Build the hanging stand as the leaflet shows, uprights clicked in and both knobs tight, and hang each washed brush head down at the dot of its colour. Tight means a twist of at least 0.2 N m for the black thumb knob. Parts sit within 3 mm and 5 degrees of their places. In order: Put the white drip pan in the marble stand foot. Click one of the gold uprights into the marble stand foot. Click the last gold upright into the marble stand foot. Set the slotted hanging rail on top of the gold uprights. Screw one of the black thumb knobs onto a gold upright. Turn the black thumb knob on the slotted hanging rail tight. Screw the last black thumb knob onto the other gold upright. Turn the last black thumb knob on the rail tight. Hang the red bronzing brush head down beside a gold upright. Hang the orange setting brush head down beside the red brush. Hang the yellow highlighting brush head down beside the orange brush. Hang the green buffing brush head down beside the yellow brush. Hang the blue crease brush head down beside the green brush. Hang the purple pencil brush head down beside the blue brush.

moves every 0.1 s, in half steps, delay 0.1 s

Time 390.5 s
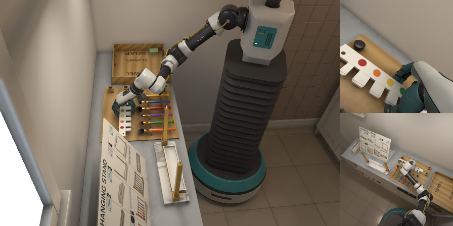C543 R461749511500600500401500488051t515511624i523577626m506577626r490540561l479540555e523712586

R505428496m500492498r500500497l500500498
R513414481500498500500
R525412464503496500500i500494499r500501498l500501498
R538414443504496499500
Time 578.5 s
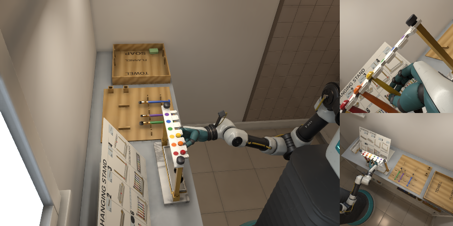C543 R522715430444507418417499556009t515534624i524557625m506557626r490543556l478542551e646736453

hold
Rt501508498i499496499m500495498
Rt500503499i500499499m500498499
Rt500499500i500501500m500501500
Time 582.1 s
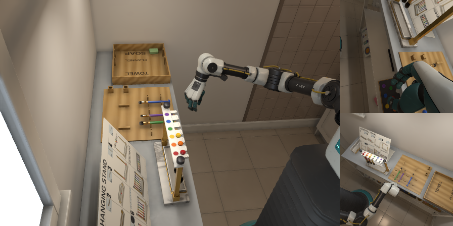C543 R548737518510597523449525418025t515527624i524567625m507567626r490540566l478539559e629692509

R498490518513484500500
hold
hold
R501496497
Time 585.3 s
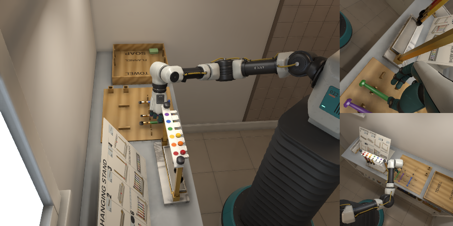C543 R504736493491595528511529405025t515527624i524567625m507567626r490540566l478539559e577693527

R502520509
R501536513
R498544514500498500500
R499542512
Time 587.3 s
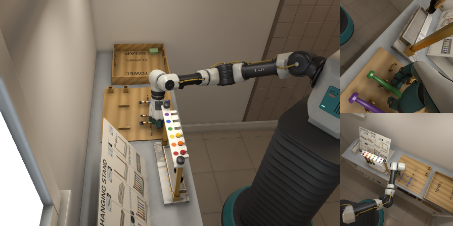C543 R503749497491595528512529405025t515527624i524567625m507567626r490540566l478539559e579697525

R501498496502500501500t501508498i499496499m499495498r500500498l501501499
Rt500505500i500495500m500494500r499500500l501500501
Rt500503500r500500501
Ri500497501m500497501r500500501l500500501
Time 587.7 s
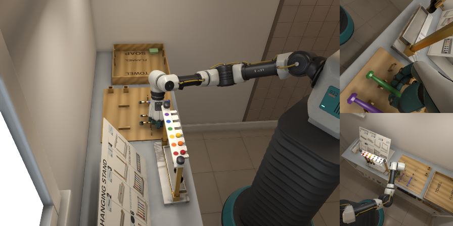C543 R503749497490595529512530405014t515533624i524563625m506561625r490540566l479539560e579697524

Rt500503500i500495500m500495500
Ri500495500m500494500
Rt500499500i500494499m500499499
Ri500494500m500500499
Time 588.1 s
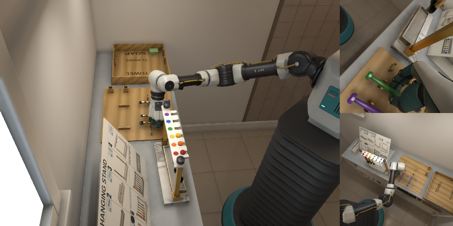C543 R503749497490595529512530405010t515533624i524558626m507558626r490540566l479539560e579697524

Rt500502500i500499500m500497499
Rt500507499i499498499m500494499r500500499l500500499
Rt501512497i498496497m499493497r500500497l500500497
Rt501512496i498494497m499493496l501500497
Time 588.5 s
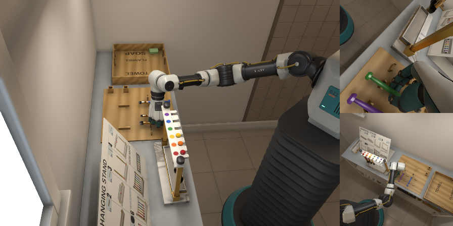C543 R503749497490595529512530405009t515533625i524557625m507557626r490540565l479539559e579697524

R504494501m499493497r500500497
R504488499r500500497l501501497
R502476499i500495499
R504454501r500500497
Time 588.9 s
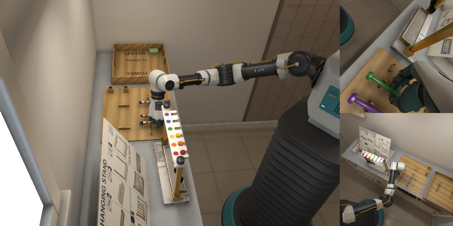C543 R503747497491595529512530405008t515534624i523557625m506557626r490540561l479540555e579697524

R506436500502504501500r500500497l500500498
R515432504509516498500
R527438506517530499500r500501497l500500498
R541456508526546503500
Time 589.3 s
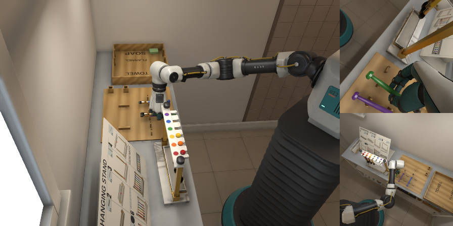C543 R506734498495593537501537407008t515533624i524556625m506556626r490540558l479540553e579690531

R550476508532560505500
R551488504530568511500i499496498r499501499l500501499
R547494497528570518500
R543498489522570525500
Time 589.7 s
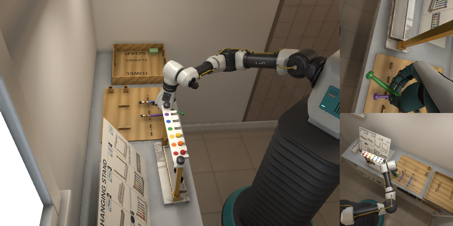C543 R517731500510582556456554428008t515534624i524556625m506556626r490542557l478541551e583686540

R541500480514568531500t500511497m500493497r500501499l500501499
R539498474506566539500
R537498467498564545500
R532494459485558546500
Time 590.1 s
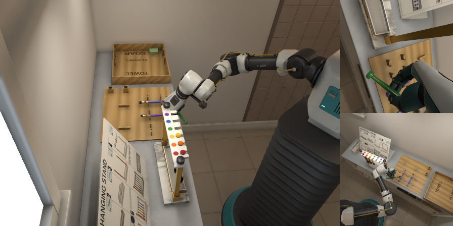C543 R525731494514584553415538463008t515533624i524556625m506556625r490542556l478542551e589695539

R528492454476554549500
R524488453466548546500
R523484448458542546500
R521482448450536544500
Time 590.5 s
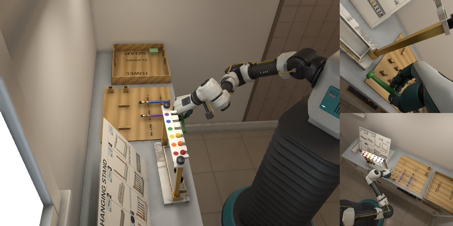C543 R529729483497596527400499494008t515533624i524556625m506556625r490543556l478542551e598707536

R520482445445532540500
R518478445440526537500
R518478443434522535500
R518476445431520532500
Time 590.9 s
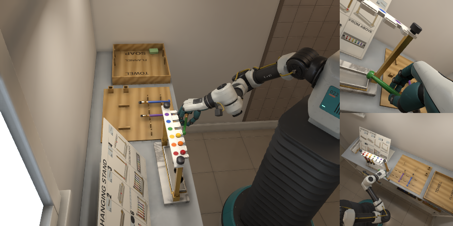C543 R532725471470594486406474522008t515533624i524556625m506556625r490543556l478542551e609715536

R517476447430518528500t500512496i499497499r500501500
R517478447428514525500
R515480446426510525500
R513480446425506522500
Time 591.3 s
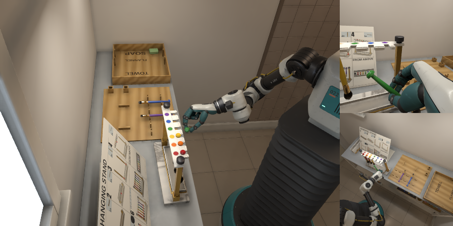C543 R535719458450567446415475547008t515534624i523557625m506556625r490543556l478542551e626725531

R512480445424504520500
R505484445424502518500
R501488446429498515500
R500492456445496511500
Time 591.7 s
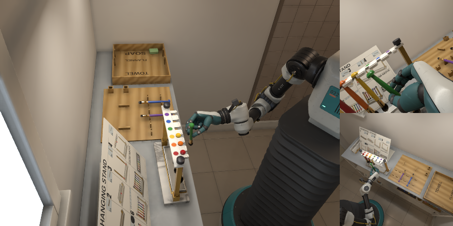C543 R536714446442522421419493558008t515534624i523557625m506556625r490543556l478542551e638732520

R499496468465496507500
R499496483482498503500
hold
hold
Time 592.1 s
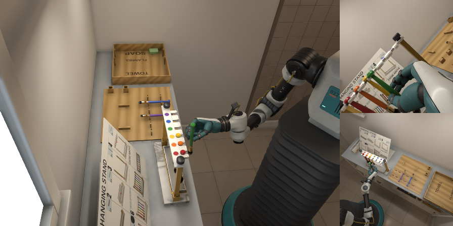C543 R536713441443506418418500557008t515534624i523557625m506556625r490543556l478542551e639733517

hold
Rt499512496m499493496
R499498498
R499500498
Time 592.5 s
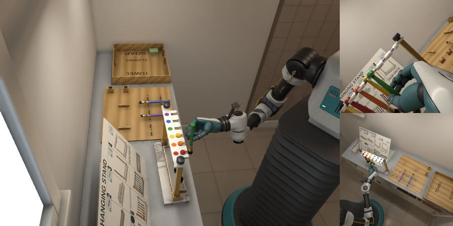C543 R536713442443507418418500557008t515534624i523557625m506556625r490543556l478542551e639733517

hold
hold
hold
R493496496501500502500
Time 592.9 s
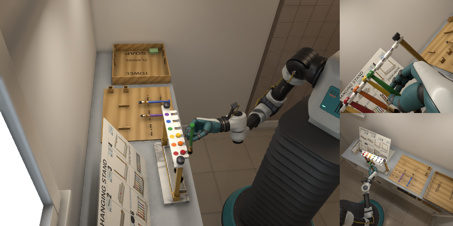C543 R535714442443507418418500557008t515534624i523557625m506556625r490543556l478542551e638733518

R481496495501500504500
R467494493503500505500
R459494492503500505500
R459496490503500505500
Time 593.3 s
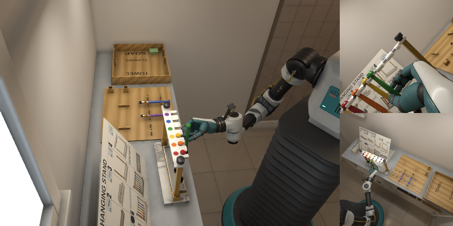C543 R529713441443506418418497557008t515534624i523557625m506556625r490543556l478542551e631732517

R463498491
R471496494
R476496495
R485500496
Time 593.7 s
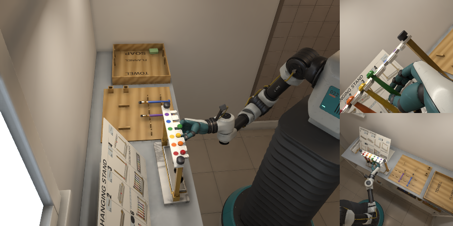C543 R521713439443506418418495557008t515534624i523557625m506556625r490543556l478542551e625732516

R491500495
R497502497
R501504498t498512496
R502504499
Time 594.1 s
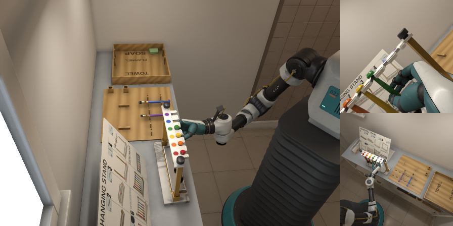C543 R520714439443506418418495557008t514534624i523557625m506556625r490543556l478542551e624732515

R502502499
hold
hold
hold
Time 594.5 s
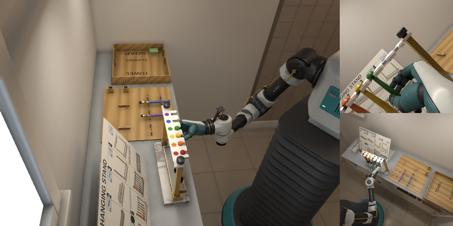C543 R520715439443506418418495557008t514534624i523557625m506556625r490543556l478542551e624732515

hold
hold
R500496500499500498500
R500498500
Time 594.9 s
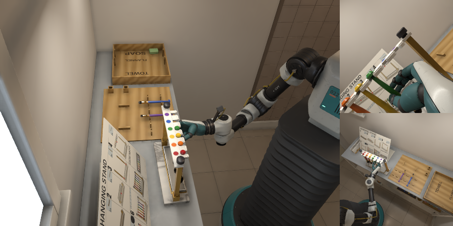C543 R520715439443506418418496557008t514534624i523557625m506556625r490543556l478542551e624732515

R501500498498500499500
R502500499498500499500
R502500499
hold
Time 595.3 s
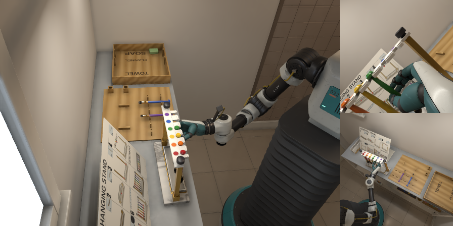C543 R520715439443505418418497557008t514534624i523557625m506556625r490543556l478542551e624732515

R501500498
hold
hold
hold
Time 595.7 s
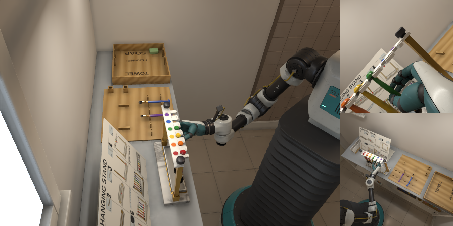C543 R520715439443505418418497557008t514534624i523557625m506556625r490543556l478542551e624732515

Rt499509497i500498499m500494497
Rt500503499i500499500m500498499
Rt500499500i500501500m500501500
Rt500497500i500503500m500503500
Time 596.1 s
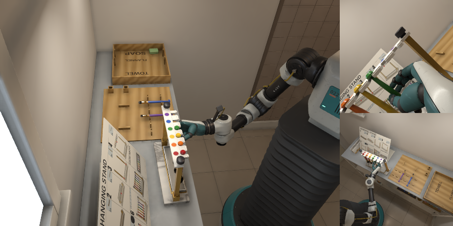C543 R520715439443505418418497557010t515533624i524557625m506557625r490543556l478542551e624732515

Rt499495500i500505500m500505500
Rt500495500i500507500m500508500r500498503l500498504
Rt500498500m500506500r500499503l500499503
Rt501500500r500498506l501498506
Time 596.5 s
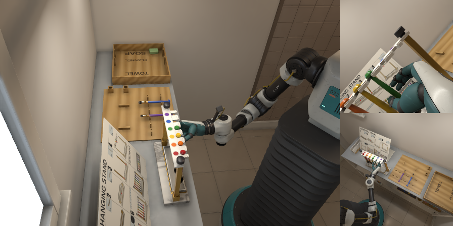C543 R520716439443505418418497557022t514528624i524564625m506565625r490542558l478540553e624732515

Rr500499504l501499503
hold
Rr500500502l500500502
Rr500500502
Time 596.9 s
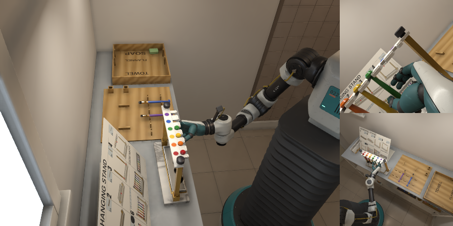C543 R520715439443505418418497557022t515528624i524565625m506565625r490541562l478539557e624732515

Rr500500502
R502496499r500500502l500500502
R511496505
R521498512l501500501
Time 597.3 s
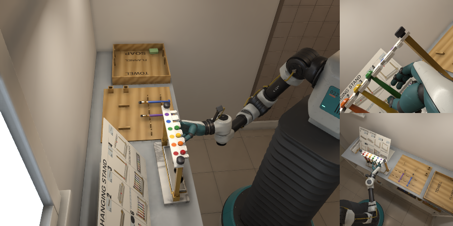C543 R521715440443505418418497557022t515528624i524565625m506565625r490541565l478539559e625732516

R538498521502500501500r500499501
R549498531506500500500t500498500i500502500m501501500
R552502538521502498500
R544508542539504494500m500501500
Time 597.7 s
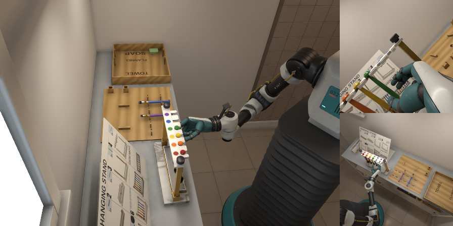C543 R530716447442512419418494557024t515527624i524567625m507566625r490540566l479539559e631728526

R531512544556506493500
R516514544567506490500
R506514543573504485500
R500512544575502484500
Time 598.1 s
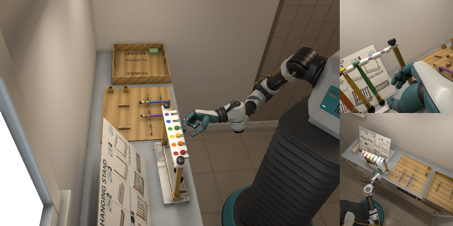C543 R535721458442551436419474552025t515526624i524567625m506567625r490540566l479539559e631723535

R494510544576498480500
R487508544577494476500
R483506545577490472500
R479506544575486469500
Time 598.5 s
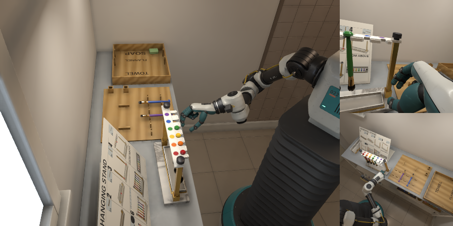C543 R533725469457586473411465530025t515526624i524567625m506567625r490540566l479539559e616714541

R474506547572482466500
R472506546567480463500
R470504546559476463500
R471502542548476462500e430400520
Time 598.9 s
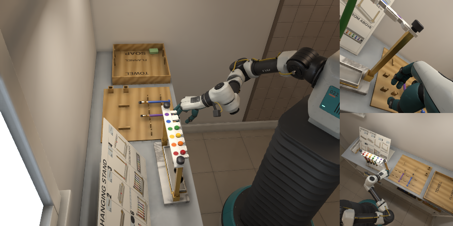C543 R528728482482597515402482500025t515526624i524567625m506567625r490540566l479539559e597696546

R471502542542474462500e447426504
R471504535533472464500e460434503
R471504535528472466500e474470495
R471504537524470465500e484504485
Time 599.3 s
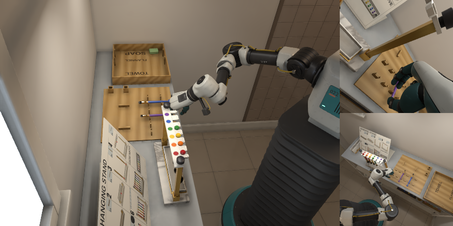C543 R522729492503592540403512479025t515526624i524567625m506567625r490540566l479539559e588683546

R467504543522464460500
R465504548518458459500
R465506550512452460500
R464504552505448462500
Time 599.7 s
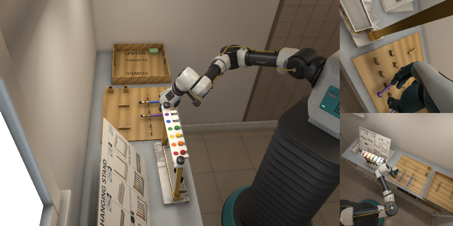C543 R515730503515582555422544456025t515526624i524567625m506567625r490540566l479539559e585684542

R466506555496444463500
R467504557490442468500
R470504556484440475500
R472506554476440483500
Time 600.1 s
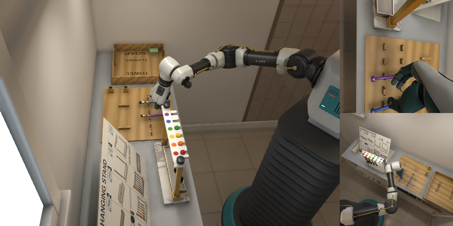C543 R507732515511583555460555426025t515526624i524567625m506567625r490540566l479539559e581682540

R474506555472440488500
R478506556470440496500
R484508549469442499500
R489504538474456503500
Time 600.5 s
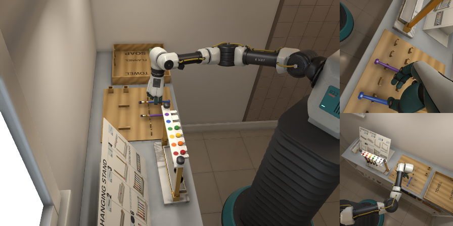C543 R500735527495593537500537407025t515526624i524567625m506567625r490540566l479539559e579679538

R496504522483472501500
R501500511493486502500
hold
hold
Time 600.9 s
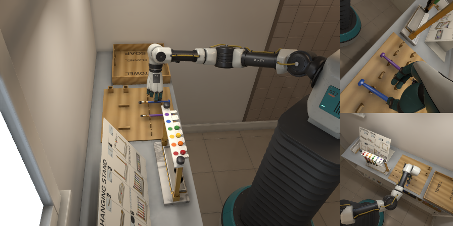C543 R499736530490596528512529405025t515526624i524567625m506567625r490540566l479539559e577680535

hold
hold
hold
R507494498
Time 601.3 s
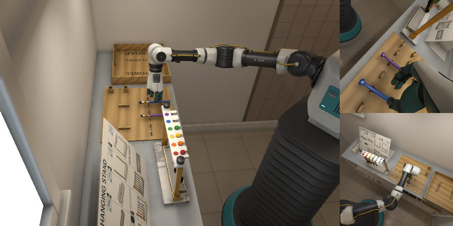C543 R499736530490595528512529405025t515526624i524567625m506567625r490540566l479539559e577680535

R509494498
hold
hold
R504498499
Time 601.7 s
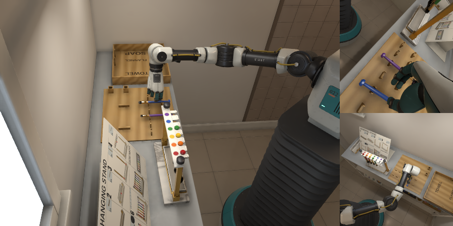C543 R500735530490595528512529405025t515526624i524567625m506567625r490540566l479539559e578679537

R503508503
R503520505
R504534509501502498500
R502542515
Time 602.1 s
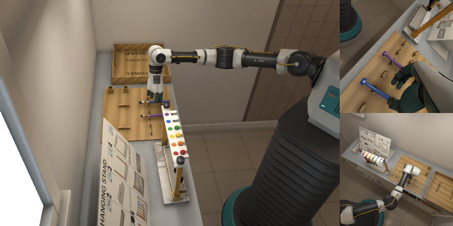C543 R499740531491596528512529405025t515526624i524567625m506567625r490540566l479539559e577682533

R501542513
R502532509
R505520505
R506508502
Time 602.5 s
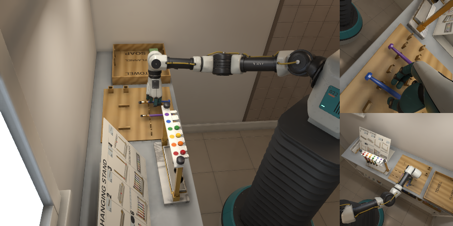C543 R498749534491596528512529405025t515526624i524567625m506567625r490540566l479539559e574686527

R506500500
hold
hold
hold
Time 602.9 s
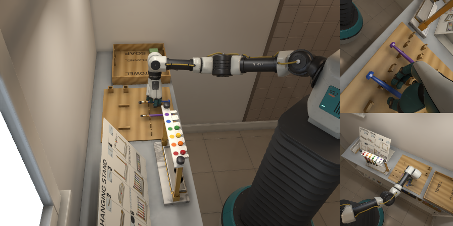C543 R498749534491595528512529405025t515526624i524567625m506567625r490540566l479539559e574686526

hold
hold
R506496500501500502500t500505500i500499500m500498500r500500499
Ri500496500m500496500r500501500
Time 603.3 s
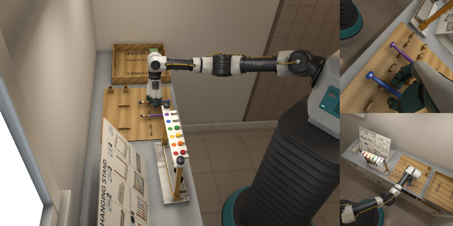C543 R498749534491595529512530405024t515527624i524567625m506566625r490540566l479539559e574686527

Rm500496500
Rt500504500i500496500m500495500
Ri500496500m500495500
Rt500503500i500496500m500495500
